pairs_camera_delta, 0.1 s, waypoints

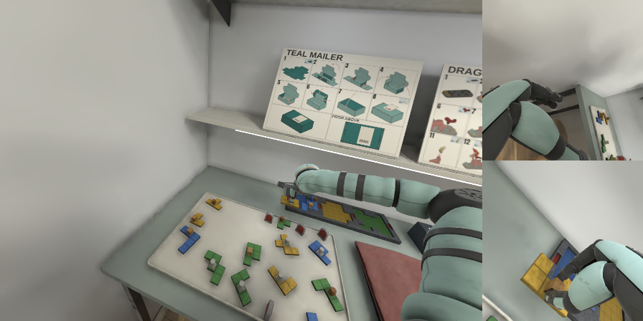R 207 164 667, -13 87 48, 31 -42 85, 5, tips 13 26 104, 14 50 105, 6 38 53. L -326 428 3, 61 -45 65, 71 -5 -71, 81, tips 13 10 103, 18 -89 104, 3 -90 105. Base. Head -33 18. Camera 526, 12 -87 -49

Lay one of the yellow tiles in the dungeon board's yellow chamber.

R: position x=+56 y=+4 z=+10 rotation rx=-3.6 ry=+23.5 rz=+13.1 grip=-5 thumb thumb_x=+1 thumb_y=+11 thumb_z=-3 index index_x=+2 index_y=-10 index_z=-4 middle middle_x=+0 middle_y=+0 middle_z=+0 | L: position x=+0 y=+0 z=+0 rotation rx=+0.0 ry=+0.5 rz=+0.7 | base forward=+0 left=+0 turn_left=+0.0 | head pan=+0.3 tilt=+0.1
